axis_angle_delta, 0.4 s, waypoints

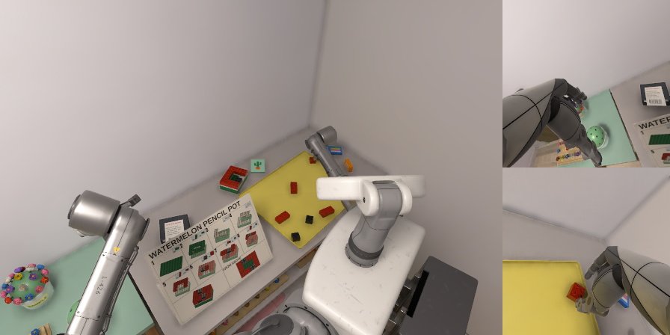R 530 -758 855, 0 0 -100, 65 -76 0, 27, tips 14 21 134, 16 81 135, 7 47 80, -11 43 71. L 606 295 1239, 0 0 -100, -100 0 0, 104, tips 9 10 133, 25 -112 135, 6 -113 135, -11 -113 131. Base. Camera 17 417 1913, 46 -57 -68, -79 -62 -1

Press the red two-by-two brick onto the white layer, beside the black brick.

right position: 0.1 0.0 -0.9; gripper: 2.7; thumb: 0.0 0.0 0.0; index: 0.0 0.0 0.0; middle: -0.1 0.0 0.0; ring: 0.0 0.0 0.0
left position: 0.0 0.0 0.0; rotation: -0.98 -0.19 0.02 0.1
base: 0.0 0.0 0.0
